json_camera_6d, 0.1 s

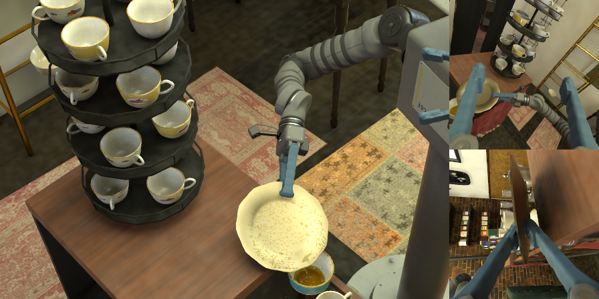R 146 105 1783, -11 89 -45, -20 42 88, 2. L 387 -123 1436, -94 -1 35, 15 -92 37, 124. Camera 1480, -6 -66 -75
{"right": {"position": [0.146, 0.105, 1.783], "rotation": [-0.974, -0.189, -0.128, -0.198, 0.423, 0.884], "gripper": 0.002}, "left": {"position": [0.387, -0.123, 1.436], "rotation": [-0.315, -0.396, -0.862, 0.146, -0.918, 0.368], "gripper": 0.124}}

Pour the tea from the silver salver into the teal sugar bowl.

{"right": {"position": [0.148, 0.099, 1.771], "rotation": [-0.962, -0.210, -0.174, -0.243, 0.375, 0.895], "gripper": 0.000}, "left": {"position": [0.387, -0.123, 1.436], "rotation": [-0.315, -0.396, -0.863, 0.147, -0.918, 0.368], "gripper": 0.124}}
